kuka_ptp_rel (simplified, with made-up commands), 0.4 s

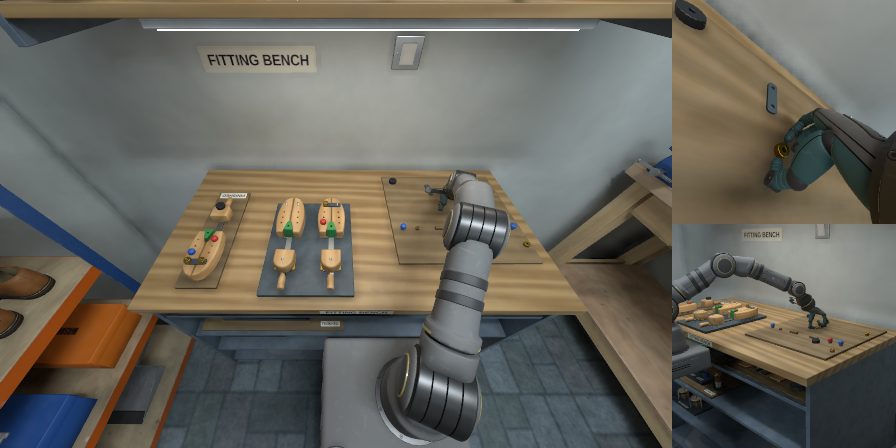R joints 20 52 -4 65 3 26 1, 639 -234 8, 0 0 -100, 91 -42 0, 17, tips 14 19 91, 14 60 91, 5 36 62. Torso joints 473. Base. Head 0 49. Camera 18 158 622, 65 0 -76, 0 -100 0

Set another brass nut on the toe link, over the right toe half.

GRIP(8.6)
SET_thumb({thumb_x 0.5, thumb_y 5.1, thumb_z 0.0})
SET_index({index_x 1.2, index_y -7.2, index_z 0.1})
